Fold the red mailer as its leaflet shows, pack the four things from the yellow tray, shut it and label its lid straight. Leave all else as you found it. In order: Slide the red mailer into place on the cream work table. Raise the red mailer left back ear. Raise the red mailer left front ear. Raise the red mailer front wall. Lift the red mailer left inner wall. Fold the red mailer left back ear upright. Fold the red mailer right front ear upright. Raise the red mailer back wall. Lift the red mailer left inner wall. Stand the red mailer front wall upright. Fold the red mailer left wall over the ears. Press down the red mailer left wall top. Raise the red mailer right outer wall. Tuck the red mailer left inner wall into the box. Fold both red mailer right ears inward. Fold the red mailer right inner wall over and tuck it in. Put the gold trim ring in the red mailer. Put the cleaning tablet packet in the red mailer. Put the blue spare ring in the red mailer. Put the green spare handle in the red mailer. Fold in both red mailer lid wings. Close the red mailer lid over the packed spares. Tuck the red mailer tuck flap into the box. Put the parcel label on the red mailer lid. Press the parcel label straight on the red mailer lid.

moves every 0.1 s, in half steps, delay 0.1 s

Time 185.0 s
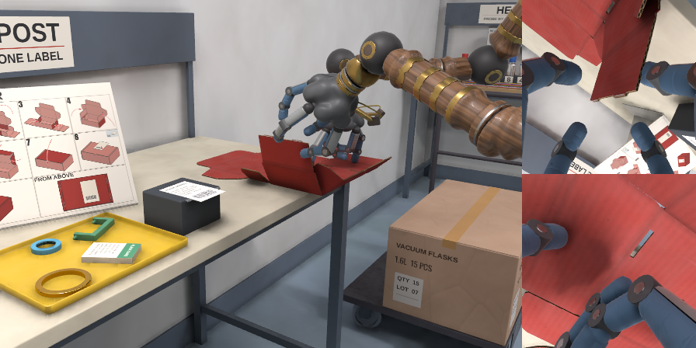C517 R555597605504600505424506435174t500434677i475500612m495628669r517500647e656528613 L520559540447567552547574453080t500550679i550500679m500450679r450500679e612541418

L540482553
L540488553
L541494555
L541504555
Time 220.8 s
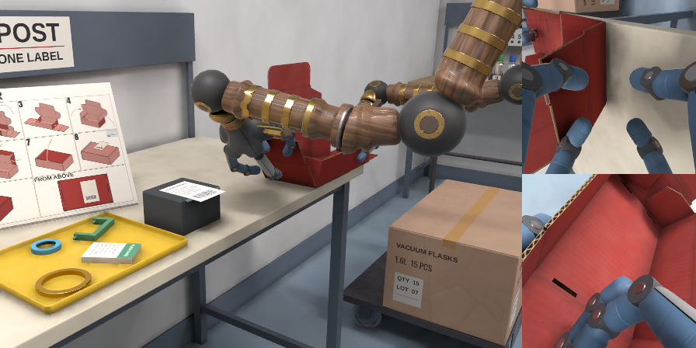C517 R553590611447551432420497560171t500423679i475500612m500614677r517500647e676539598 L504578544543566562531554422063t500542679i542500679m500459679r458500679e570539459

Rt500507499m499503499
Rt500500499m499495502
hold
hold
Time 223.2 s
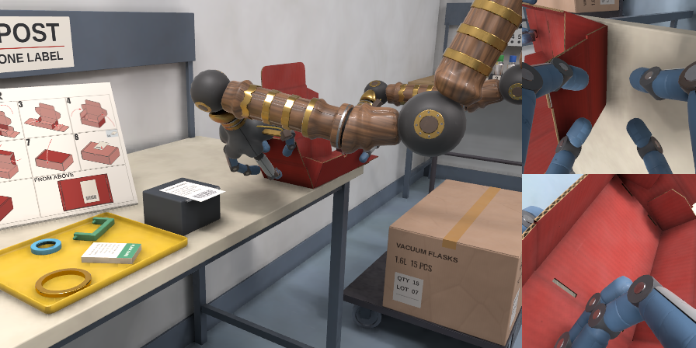C517 R553590611447551432420497560190t500411678i475500612m499620675r517500647e675539599 L504578544543566562531554422063t500542679i541500679m500459679r458500679e570539459

Rt500495500
Rt500503501
hold
L505498504502502499500
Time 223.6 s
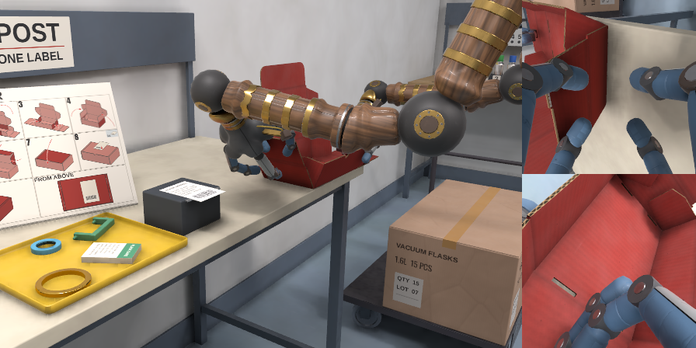C517 R553590611447551432420497560195t500405679i475500612m499620675r517500647e676539599 L504578544543566562531554422063t500542679i541500679m500459679r458500679e570539459

Rt500511499 L510498515504504498500
Rt500515498 L515496524504506495500
Rt500515498 L517496527506506494500
Rt500511498 L517496527509504495500
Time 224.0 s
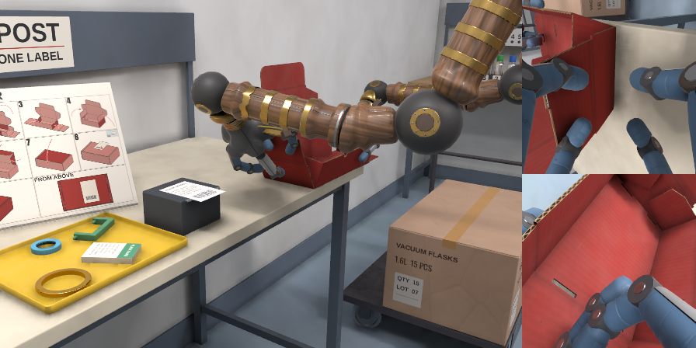C517 R553590611447551432420497560183t500417678i475500612m499620675r517500647e675539599 L507577548546563562530555422063t500542679i541500679m500459679r458500679e569538460

Rt500503501 L520494528509502495500
Rt500496502 L520494528506500494500
L519494526504500495500
L516494521505500497500
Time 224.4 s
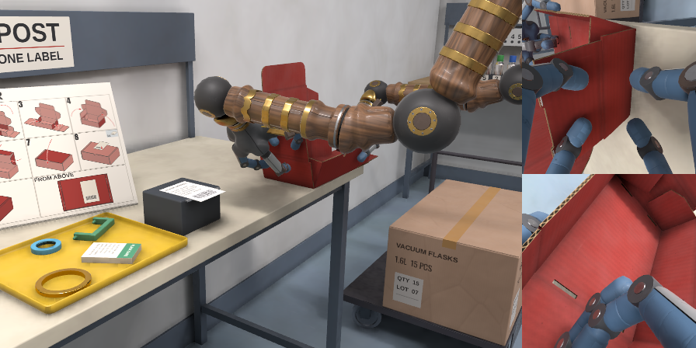C517 R553590611447551432420497560183t500417678i475500612m499620675r517500647e676539598 L510576554550558565531558425063t500542679i542500679m500459679r458500679e569538462

Rt500497500 L510496510
Rt500494500 Lm500499499
Rt500492500
Rt500493500
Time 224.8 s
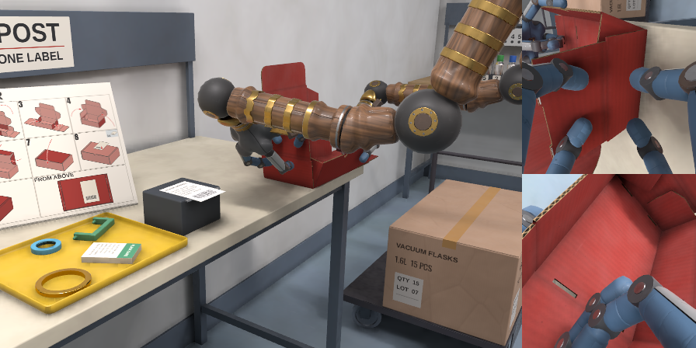C517 R553590611447551432420497560190t500411679i475500612m499620675r517500647e676539599 L512576557550556566532559426063t500542679i541500679m500459679r458500679e570538462

Rt500497500
Rt500504500 Lm500500501
hold
Rt500513499m501493502
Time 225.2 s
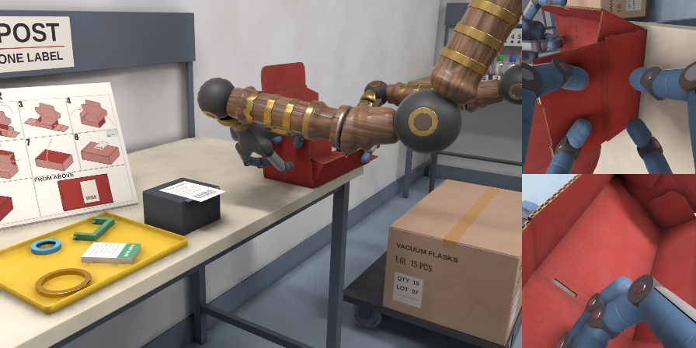C517 R553590611447551432420497560192t500408678i475500612m499620675r517500647e676539598 L512576556550556566532559426064t500542679i541500679m500458679r458500679e570538462

Rt500515499m501494502
Rt500515499
Rt500507501
Rt500499502
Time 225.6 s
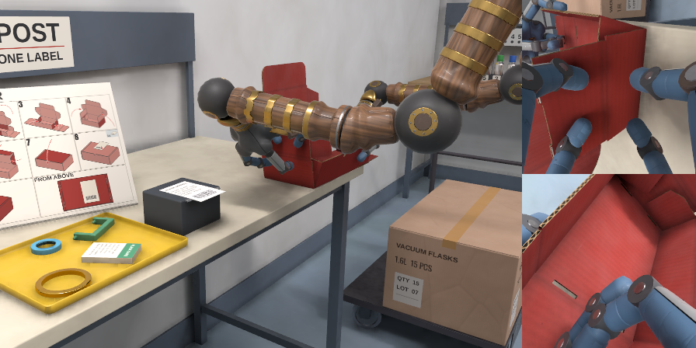C517 R553590611447551432420497561176t500421677i475500612m500616676r517500647e676539598 L512576556550556566532559426064t500542679i541500679m500458679r458500679e570538462

Rt500497502 Lm501500500
R502498499500500500500t500494501
hold
hold
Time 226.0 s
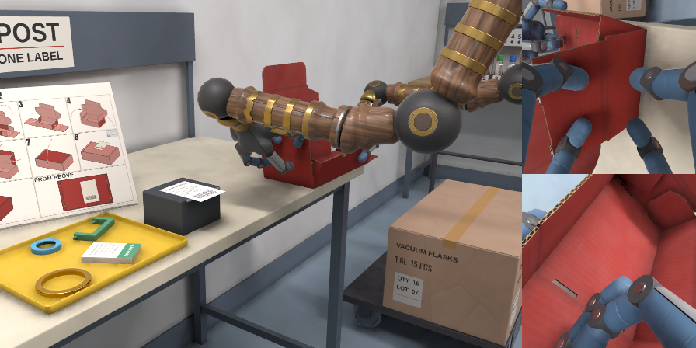C517 R553590611447551432420498560181t500415679i475500612m500616676r517500647e675539599 L512576556550556566532559426064t500542679i541500679m500459679r458500679e570538462

hold
Lm500499500
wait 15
Lm501499500
hold
hold
hold
hold
hold
hold
Lm500499501
hold
hold
hold
hold
Lm500499500
hold
hold
Rt500512499m500494502
Rt500517498m500491503
